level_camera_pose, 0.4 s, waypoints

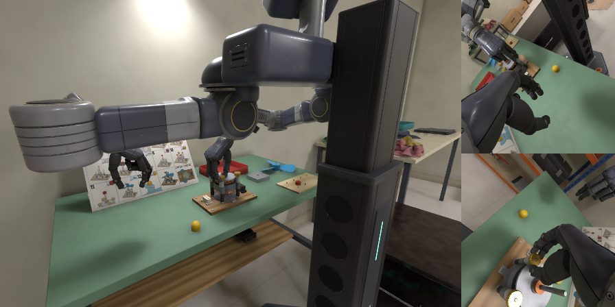R -39 273 716, 4 99 11, -75 11 -65, 16, tips 13 29 124, 24 61 125, 6 59 124, -9 40 58, -21 40 53. L -286 235 576, 0 100 0, -96 0 -28, 40, tips 15 -19 124, 24 -74 125, 7 -74 125, -10 -40 66, -22 -39 59. Base. Camera 388, 0 26 97, 100 2 0
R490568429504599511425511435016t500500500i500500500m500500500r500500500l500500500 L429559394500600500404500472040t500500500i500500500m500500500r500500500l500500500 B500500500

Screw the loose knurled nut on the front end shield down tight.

R490568429510599506401511492001t504517494i498489496m500494498r499501498l500502498
